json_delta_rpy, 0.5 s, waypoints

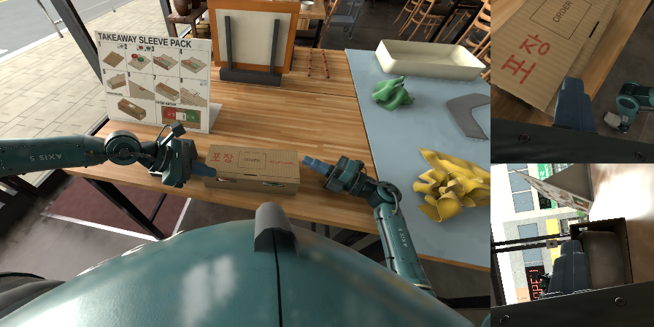R 477 -132 65, 45 89 2, 8 -2 -100, 0. L 393 135 82, 24 -72 -65, -95 -32 0, 0. Base. Head 7 52. Camera 104 9 507, 61 7 -79, 11 -99 0

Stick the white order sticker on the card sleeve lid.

{"right": {"position": {"x": -10.5, "y": 1.4, "z": 16.1}, "rotation": {"roll": -15.9, "pitch": -12.4, "yaw": 7.6}}, "left": {"position": {"x": 0.5, "y": 28.3, "z": 40.9}, "rotation": {"roll": -1.9, "pitch": 8.8, "yaw": 5.0}, "grip": 0.36}, "base": {"forward": 0.0, "left": 0.1, "turn_left": 0.0}}
